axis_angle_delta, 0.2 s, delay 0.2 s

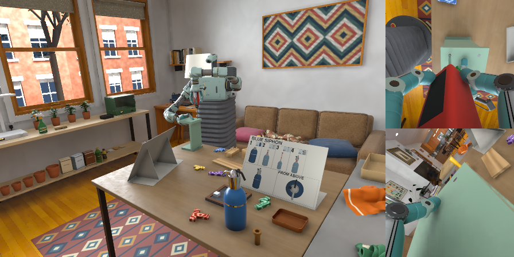R 499 -3 232, 17 98 -9, 12 -11 -99, 8, tips 0 -23 146, 1 5 144, -8 4 142. L 461 28 384, 0 3 -100, 94 33 1, 38, tips 0 24 144, 20 -20 145, -29 -5 144. Base. Camera 2244 937 705, -85 -46 -26, -46 89 -7

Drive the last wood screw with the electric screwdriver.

right position: 0.1 0.0 -0.6; rotation: -0.99 0.00 0.14 2.8; gripper: 4.4; thumb: -0.1 3.9 -2.5; index: -3.7 -2.6 -5.9; middle: 3.6 -2.0 -4.1
left position: 0.1 0.2 -2.1; rotation: 0.27 0.43 -0.86 1.2; gripper: 2.4; thumb: 0.0 -3.7 -2.6; index: -4.1 3.2 -4.0; middle: 5.0 1.8 -4.1
base: 0.0 0.0 0.0
